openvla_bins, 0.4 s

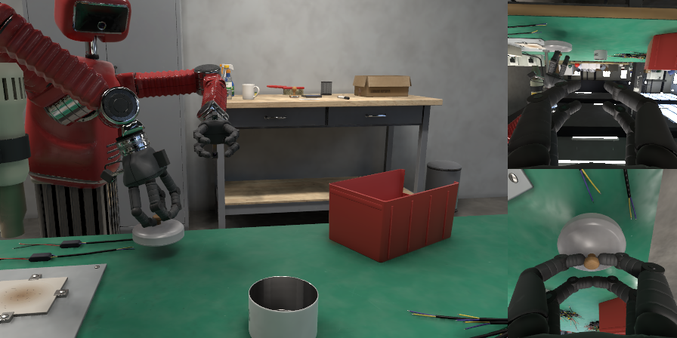R -172 103 846, 35 92 16, 18 -23 96, 15, tips 18 -16 131, 18 15 131, -18 6 130, -18 -6 130. L -90 -55 1066, 13 43 -89, 99 -4 13, 34, tips 18 25 147, 18 -25 147, -18 -25 147, -18 25 147. Camera 366, 0 -97 -23

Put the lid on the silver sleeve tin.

155 93 117 129 163 137 0 128 128 128 128 128 127 128 128 128 128 128 128 128 128 128 128 128 128 68 128 128 128 128 128 128 128 128 128 128 128 128
